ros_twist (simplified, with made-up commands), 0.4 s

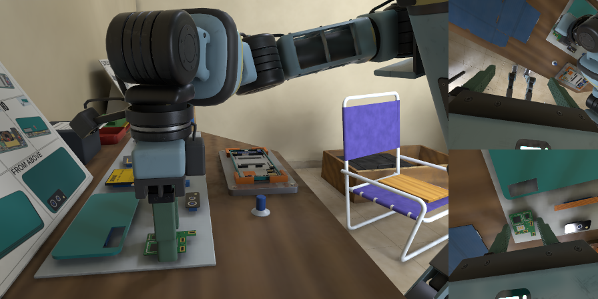R 618 -69 21, 0 0 -100, -25 -97 0, 55. L 500 73 284, 0 0 -100, 0 -100 0, 110. Base. Camera 669 261 226, -33 -90 -30, -94 35 -1

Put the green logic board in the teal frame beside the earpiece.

right_twist: {linear: {x: 0.001, y: -0.001, z: -0.003}, angular: {x: 0.00, y: 0.00, z: 0.00}}
right_gripper: {position: 0.055}
left_twist: {linear: {x: 0.000, y: 0.000, z: 0.000}, angular: {x: 0.00, y: 0.00, z: 0.00}}
left_gripper: {position: 0.110}
cmd_vel: {linear: {x: 0.000, y: 0.000}, angular: {z: 0.000}}
